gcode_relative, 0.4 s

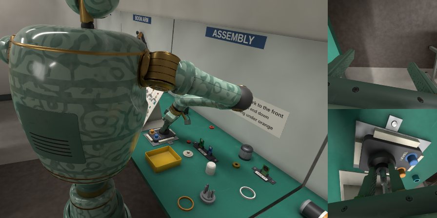R 387 -198 56, 11 39 -91, -96 27 0, 25. L 401 400 180, 0 1 -100, -42 91 1, 110. Base. Camera -535 -384 623, 88 19 -44, 25 -97 8

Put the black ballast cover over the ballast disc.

T1 G91 G1 X0.1 Y0.2 Z-4.1 A0.0 B0.0 C0.0 S19.1
